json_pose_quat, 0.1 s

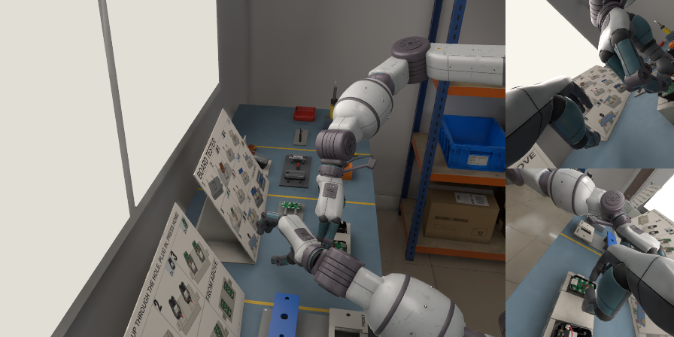R 688 40 859, 1 -1 -100, 14 99 0, 7, tips 24 39 134, 26 77 136, 9 54 92. L 829 119 889, 59 -40 -70, -40 61 -68, 57, tips 21 -19 153, 30 -97 155, 5 -97 154. Base. Camera 709 1095 1660, 15 -86 -49, -99 -17 0
{"right": {"position": [0.688, 0.040, 0.859], "rotation": [0.004, 0.068, 0.998, -0.002], "gripper": 0.007, "thumb": [0.024, 0.039, 0.134], "index": [0.026, 0.077, 0.136], "middle": [0.009, 0.054, 0.092]}, "left": {"position": [0.829, 0.119, 0.889], "rotation": [0.227, -0.315, 0.867, -0.313], "gripper": 0.057, "thumb": [0.021, -0.019, 0.153], "index": [0.030, -0.097, 0.155], "middle": [0.005, -0.097, 0.154]}, "base": [0.000, 0.000, 0.000]}

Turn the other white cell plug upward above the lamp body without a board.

{"right": {"position": [0.688, 0.040, 0.868], "rotation": [0.004, 0.068, 0.998, -0.003], "thumb": [0.024, 0.038, 0.133], "middle": [0.009, 0.055, 0.092]}, "left": {"middle": [0.005, -0.097, 0.155]}}
